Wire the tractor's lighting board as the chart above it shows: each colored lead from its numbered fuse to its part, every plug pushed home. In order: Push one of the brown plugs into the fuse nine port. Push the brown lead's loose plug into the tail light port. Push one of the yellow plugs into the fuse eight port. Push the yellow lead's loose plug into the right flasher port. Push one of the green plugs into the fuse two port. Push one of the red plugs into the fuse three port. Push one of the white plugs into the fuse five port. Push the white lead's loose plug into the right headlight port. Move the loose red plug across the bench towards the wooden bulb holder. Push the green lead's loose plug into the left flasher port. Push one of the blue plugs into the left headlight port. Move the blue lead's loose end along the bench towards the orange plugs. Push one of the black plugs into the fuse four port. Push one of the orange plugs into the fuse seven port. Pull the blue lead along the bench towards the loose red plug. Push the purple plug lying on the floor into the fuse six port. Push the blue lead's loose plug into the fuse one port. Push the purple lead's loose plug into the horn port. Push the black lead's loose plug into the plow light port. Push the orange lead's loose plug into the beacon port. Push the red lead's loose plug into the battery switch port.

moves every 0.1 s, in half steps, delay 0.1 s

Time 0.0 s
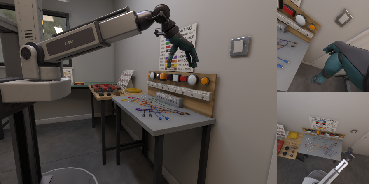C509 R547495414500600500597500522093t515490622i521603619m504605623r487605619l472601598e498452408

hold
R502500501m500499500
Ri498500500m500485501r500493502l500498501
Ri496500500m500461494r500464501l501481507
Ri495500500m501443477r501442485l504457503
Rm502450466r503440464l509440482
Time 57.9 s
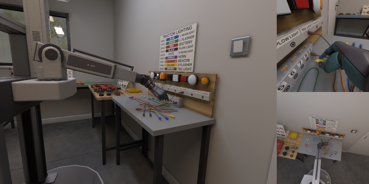C509 R554558513557578526542499409000t514539621i521559622m507533570r492529564l483531557e492516511

Rt505511496i501490497
R510506502t503515494i503485496m500500501
R530518509t501516493i502484495
R540524513m500499500
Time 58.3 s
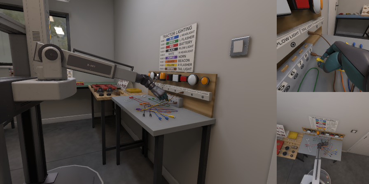C509 R556559514557578526542500409000t519539622i517561622m507533570r492529564l483531557e494517512

R532518510m500500499
R518510505t501515494i502485496
hold
Ri503484495
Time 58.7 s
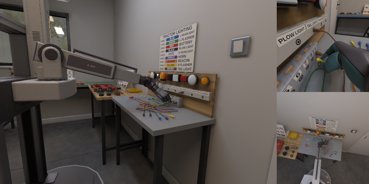C509 R561562516557578526542499409000t518539622i516561622m507533570r492529564l483531557e498520514

Rt501514494i502487496
Rt501513495i502488497
Rt500512495i501489497
Rt500513495i502487497
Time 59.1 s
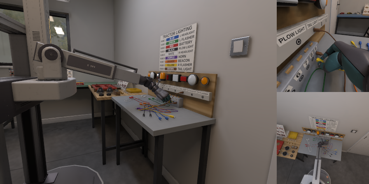C509 R562562516557578526542499409000t518539622i516560622m507533570r492529564l483531557e499520514

Rt500512495i502488497
Rt500511496i501490498
Ri501491498
Rt500510496i501492498
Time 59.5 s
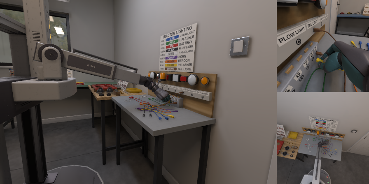C509 R561562516557578526542499409000t517538622i516560622m507533570r492529564l483531557e499520514

hold
hold
R505502503i501493498
R507504507m500500501
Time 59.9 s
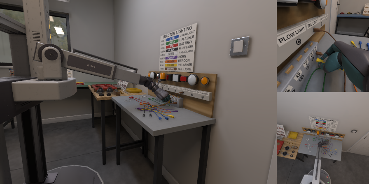C509 R561562516557578526542499409000t516538622i516560622m507533570r492529564l483531557e499520514

R510504507
R512502504
R510500502
R507500500
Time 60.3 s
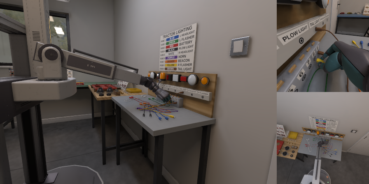C509 R563563518557578526542499409000t516538622i516560622m507533571r492529564l483531557e501521516

R506500502t503512496i502490498
Rt503514494i502487496
R504500501t504516493i502485495m500500499
Rt505518493i503483495
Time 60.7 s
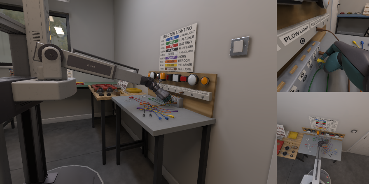C509 R564563518557578526541499409000t514539621i516560622m507533571r492529564l483531557e501520516

Rt506523489i505475491
Rt507530483i507467485
Rt506528485i506470487
R500500500t504519491i504479493r500500498l500500499
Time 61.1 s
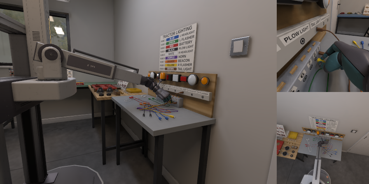C509 R564563518557578526541499409000t516540621i516559622m507533570r492529564l483531557e501521516

R495500497t503516492i503483494
R493500495t502514494i502486496l501500500
R495500494t501507498i501495499
R496500495t500506498i500497499m500500501r499501500l501500502
